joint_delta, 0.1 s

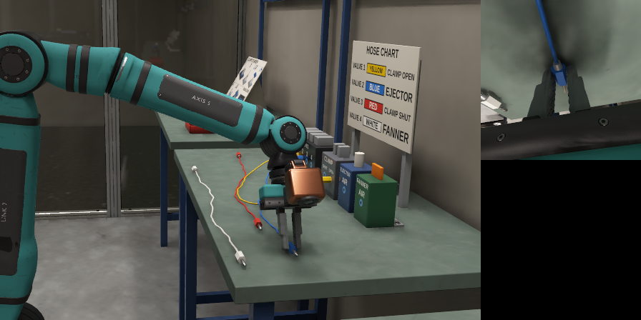R joints -16 0 110 -26 70 96, 651 75 18, 14 -40 -91, 94 33 0, 16. Camera 681 -1098 463, -12 97 -23, 99 12 3

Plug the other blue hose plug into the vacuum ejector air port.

R494484491503488412484
